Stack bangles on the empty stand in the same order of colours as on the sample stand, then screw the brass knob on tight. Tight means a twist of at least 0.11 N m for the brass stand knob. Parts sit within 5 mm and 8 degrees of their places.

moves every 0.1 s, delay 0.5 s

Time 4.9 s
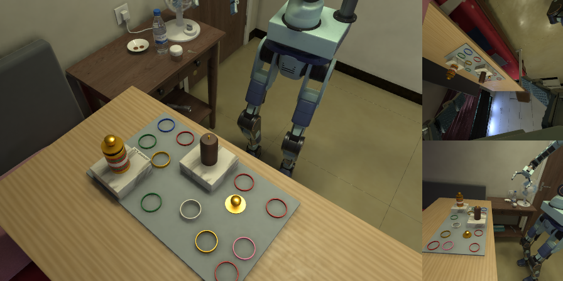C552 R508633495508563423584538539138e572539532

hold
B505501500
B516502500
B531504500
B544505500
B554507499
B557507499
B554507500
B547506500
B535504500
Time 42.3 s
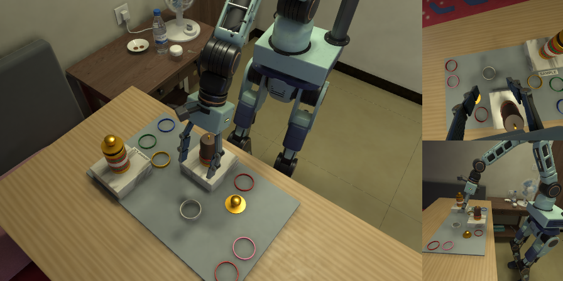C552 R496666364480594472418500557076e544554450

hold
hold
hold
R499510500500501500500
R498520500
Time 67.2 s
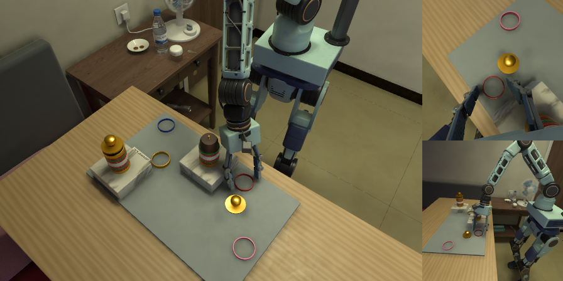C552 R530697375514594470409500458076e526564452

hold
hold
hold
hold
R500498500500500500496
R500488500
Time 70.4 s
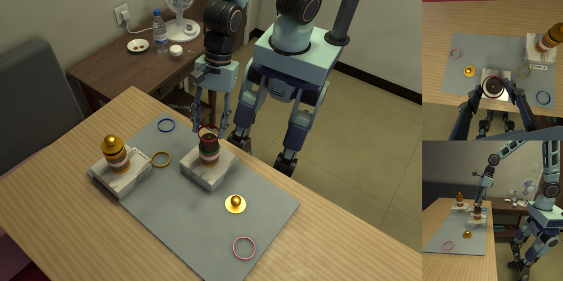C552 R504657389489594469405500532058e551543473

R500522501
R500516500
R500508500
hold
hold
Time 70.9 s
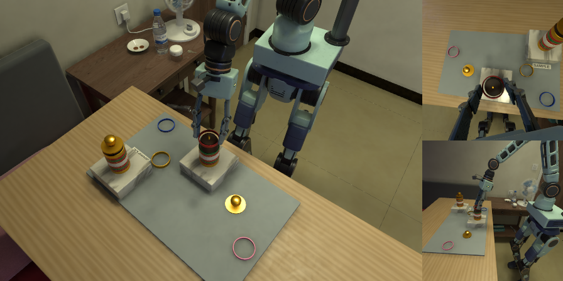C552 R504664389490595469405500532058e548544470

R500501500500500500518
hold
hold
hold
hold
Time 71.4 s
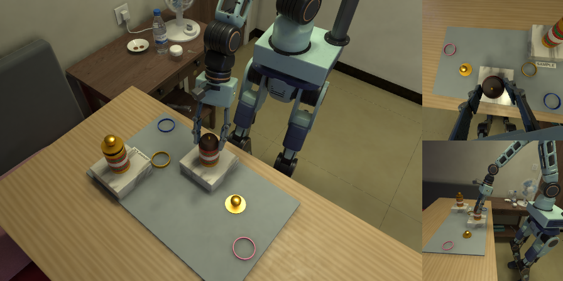C552 R504669389489594469405500532058e545546468

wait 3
R500485500
R499470500500501500500
R494463501500505500500
R486467502500509500500
R476481504500511500500
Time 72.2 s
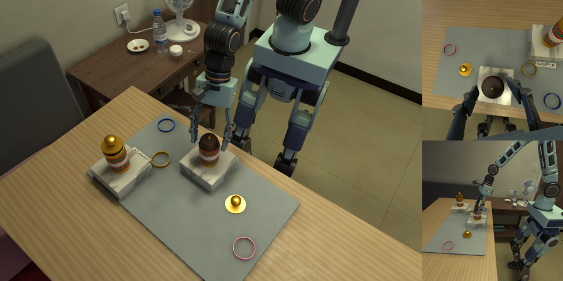C552 R504670389489594469405500532076e545546468

R468495505500513500500
R464510505500515500500
R464519505499516501500
R467525505499517501500
R469528505499517501500
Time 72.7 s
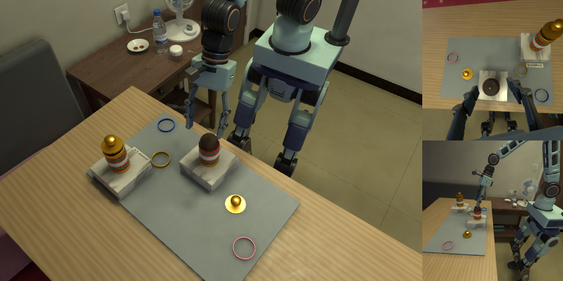C552 R500655390486594470409500541076e551543472

R470532505500517501500
R471535505500517501500
R475538504499515502500
R479540503499512501500
R486536502500508501500
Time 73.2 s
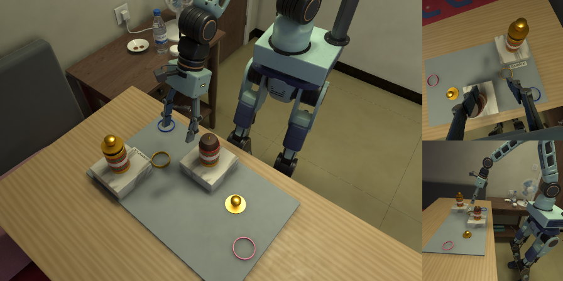C552 R481663392478594474425501566076e545546467

R493527501
R498514501
hold
hold
R501500500
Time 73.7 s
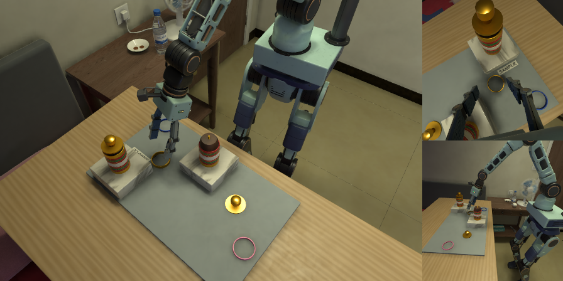C552 R467685395471594481446500584076e535559451

R500502500
R500511500
R501519500
R501521500
R500517500499500500500
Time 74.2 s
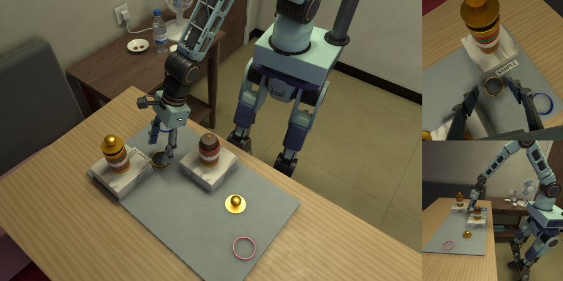C552 R467688395470594481446500584076e533560449

R500510500
hold
hold
hold
R500500500500500500478
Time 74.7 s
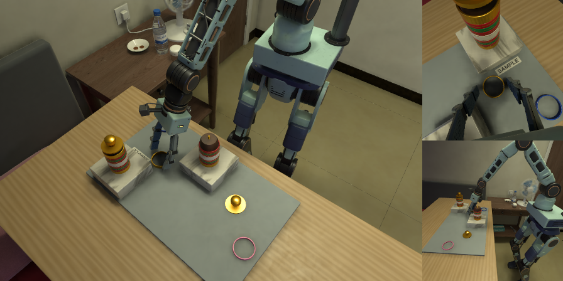C552 R467696395470594481446500584076e531564446

hold
hold
hold
hold
hold
R500498500
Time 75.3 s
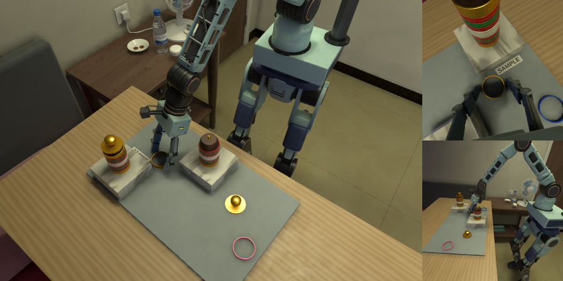C552 R467697395470593480446500584075e530565446

R501488500
R502476500500499500500
R505465499500497500500
R509458499500495500500
R515456498501493500500
R521456497501491499500
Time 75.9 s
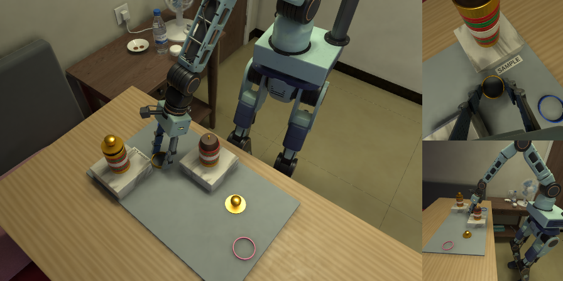C552 R467697395470593481446500584059e531564447

R526459495500490499500
R530462495500490500500
R535466495500490500500
R538471494500490499500
R540479493500491499500
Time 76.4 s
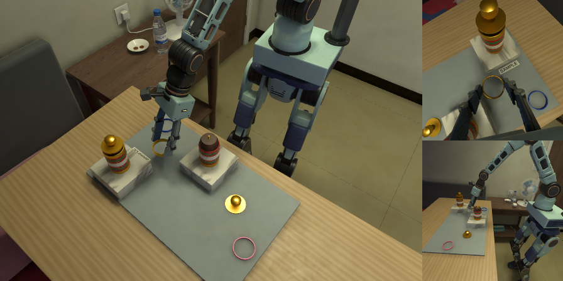C552 R472676394472593478439500579059e540552458

R541488493500493500500
R536498494
R525505496501499499500
R512505497
hold
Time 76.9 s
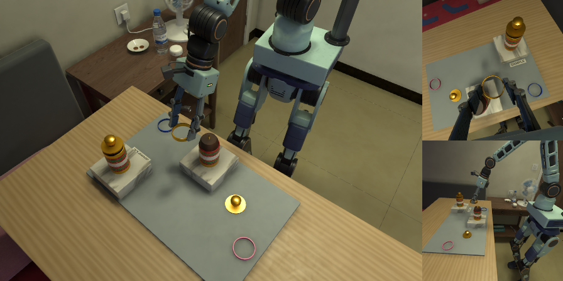C552 R489658392476593473426500567059e550544468

R500500500
R500500501499500500500
R500500500
hold
hold
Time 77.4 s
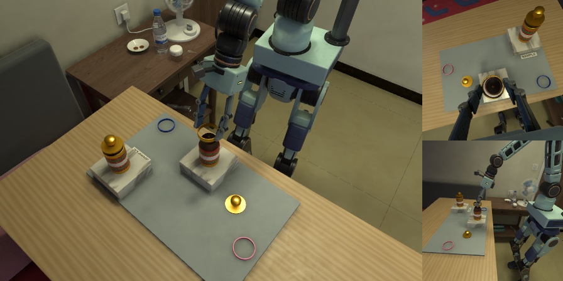C552 R505657389478594473422500562059e557542470

hold
R500506500
R500513500
R500519500
R500520500
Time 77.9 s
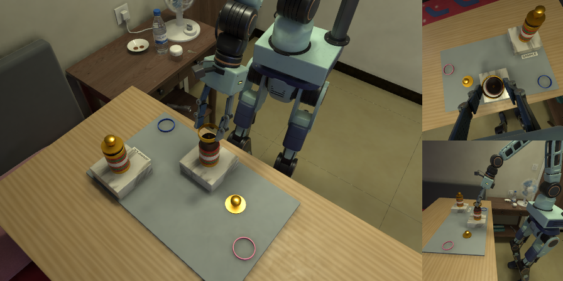C552 R505656389478593472422501562059e557542471

R500518500
R500514500
hold
hold
hold
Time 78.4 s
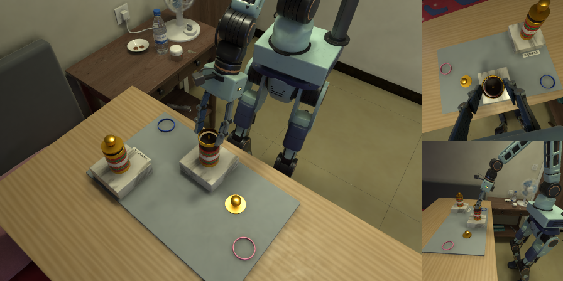C552 R505663389478594472422500562059e556543468

R500501500
R500501500500500500517
hold
hold
hold
hold
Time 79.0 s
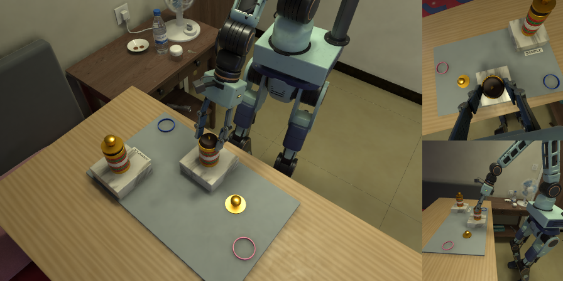C552 R504667389478593472422501562059e554544465

hold
R502484497501499500500
R504470493502497500500
R510471484504494499500
R514483475506490497500
R517498468508487497500
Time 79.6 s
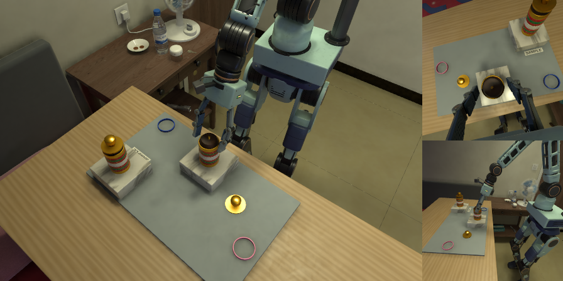C552 R504668389478593472422501562076e554544465

R518509467509485497500
R518518469509484496500e480521467
R515522472509484496500e479523467
R514526474508484496500
R514529475508484497500
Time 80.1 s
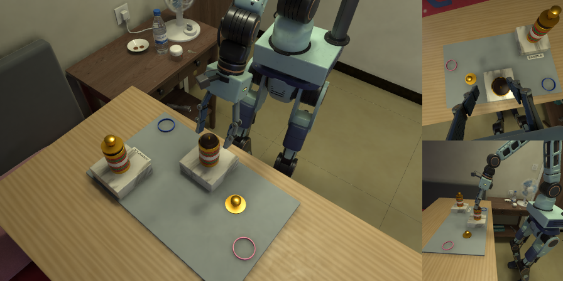C552 R509656381484596476415498553076e554545463

R514535476508484497500
R512538478508486497500
R508536485505491498500
R504529492
R502515498499499500500
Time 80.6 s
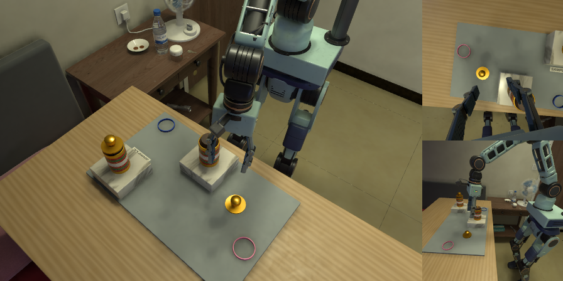C552 R517666366494599489404498528076e545555448

R501504500
R500500500
hold
R500502500500500500474
R500512500
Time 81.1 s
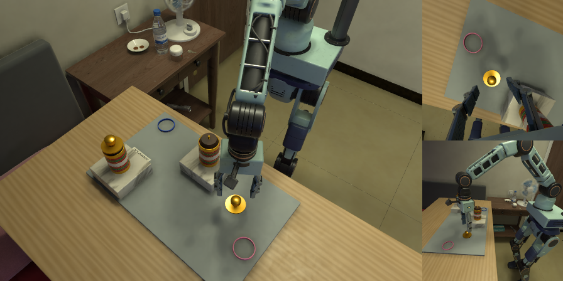C552 R523684357500600500400500507076e540572431

R501522500
R501524501
R500520501
R500511500
hold
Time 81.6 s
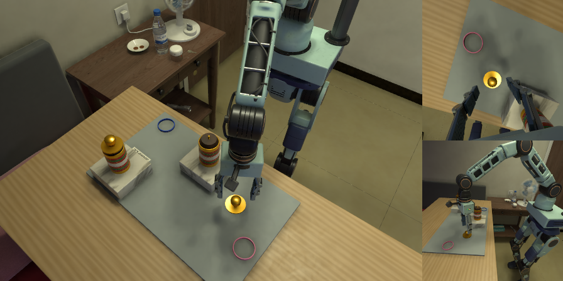C552 R523686357500600500400500507069e540573430

R500500500
hold
hold
hold
R500500500500501500460
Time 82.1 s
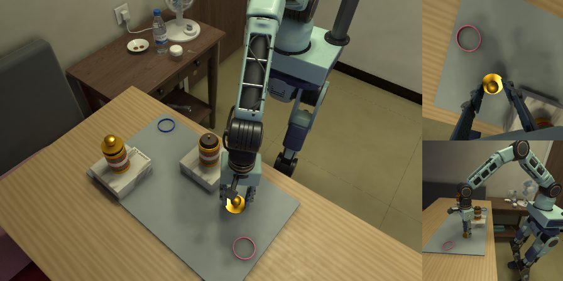C552 R523696357500600500400500507050e539577428

R500500500500501500460
R500500500500500500460
R500500500500500500463
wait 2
R500493500500499500500
R499482501
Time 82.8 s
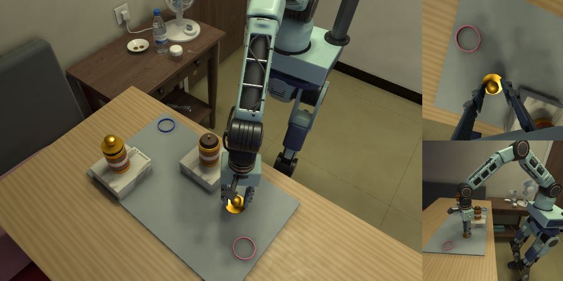C552 R523696357500600500400500508037e539577428

R498470503500496500500
R496464507500489500500
R494464510501484500500
R493468511501483500500
R493471511500483500500
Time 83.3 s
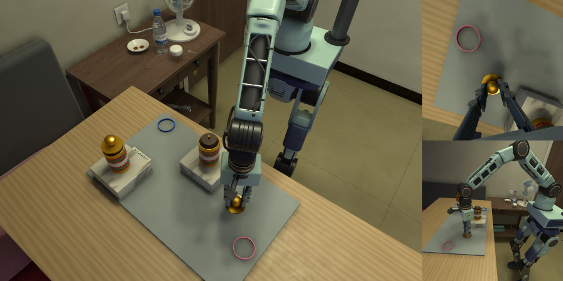C552 R523695357500600500400500507028e539577428

R493474512500483500500
R493475513501483500500
R492477513501483500500
R491477514500483499500
R490476516500483499500
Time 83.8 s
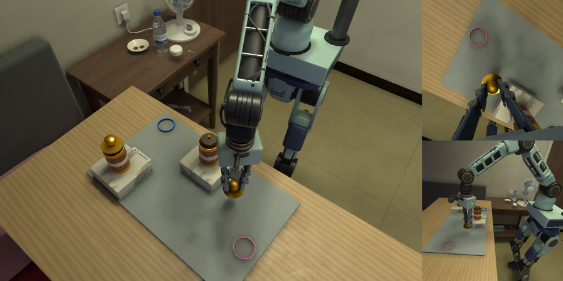C552 R521678361500600500401500486028e539567436

R489475520500483500500
R487476522500484500500
R486480524501487500500
R486489523501493500500
R489496516
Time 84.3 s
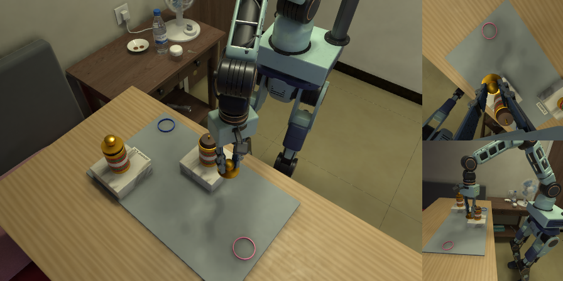C552 R516664368500600500411500455028e538560446

R496499507
R499499501
hold
hold
R497500506
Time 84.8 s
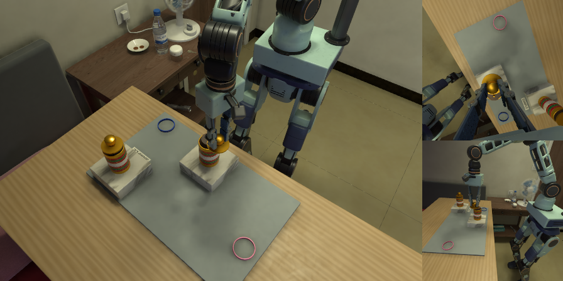C552 R509654380500600500425500434028e537553457

R493501512
R491503515
R492504514500500499500
R495505510
R497505505
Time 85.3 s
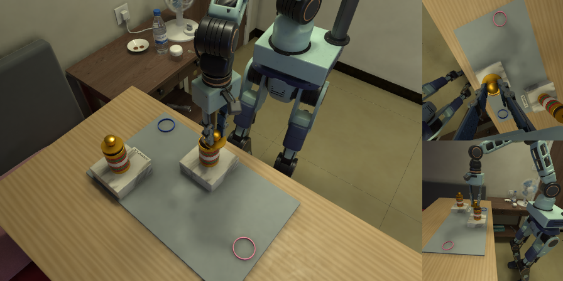C552 R508654382500600500425500434028e537553458

R499506502
R500507501
R500507500
R500507500
hold
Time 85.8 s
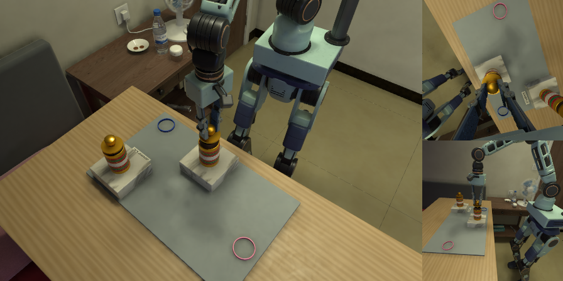C552 R504656388501600500425500434028e537551462

hold
R501501500500521500500
R500501500500543500500
R500501500500550501500
R500501500500551501500
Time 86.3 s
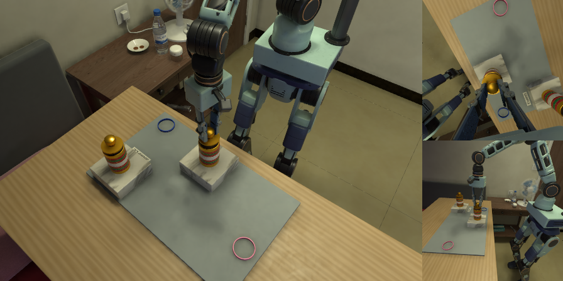C552 R504660388500600500425500434028e536552461

R500501500500551500500
R500501500500552501500
R500501500500551501500e507500496
R500501500500551501500
R500501500500552501500
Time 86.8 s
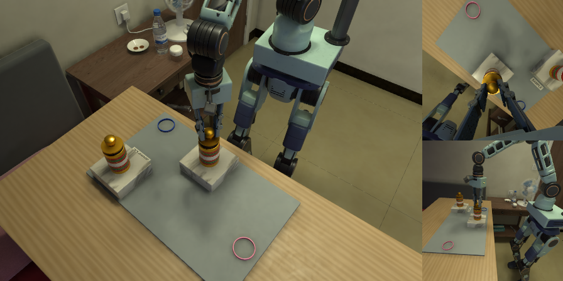C552 R504660388500600500402500479028e539552459

R500501500500551500500
R499501500500551500500
R499501501500551500500
R499500501500551501500
R499500501500551501500
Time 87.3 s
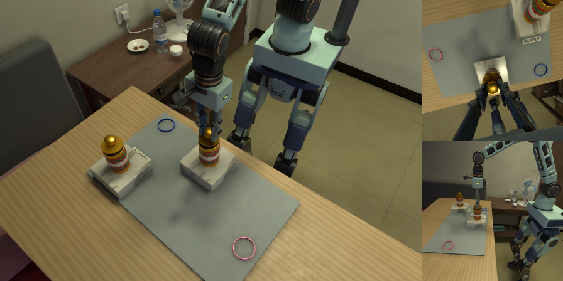C552 R504660388500600500434500575028e544551456

R499500501500551500500
R499500501500551500500
R499500501500551500500
R499500501500551501500
R499500501501551501500
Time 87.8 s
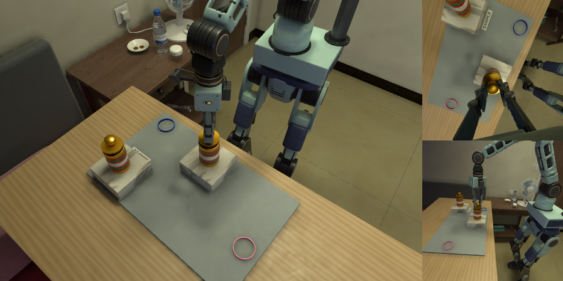C552 R504660388500600500515500599028e548551454

R499500501500551501500
R499500501500552501500
R499500501500548501500
R499500501500530501500
hold
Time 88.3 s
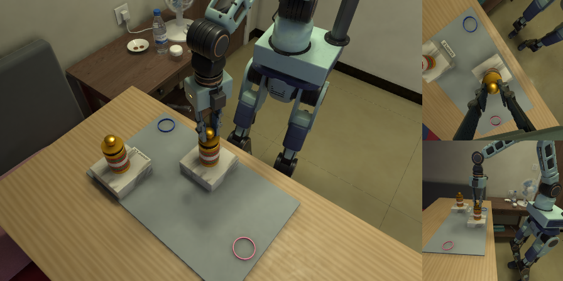C552 R504660388501600500590500544028e553551450

R499500501501501500500
hold
hold
R499500501500499501513
hold
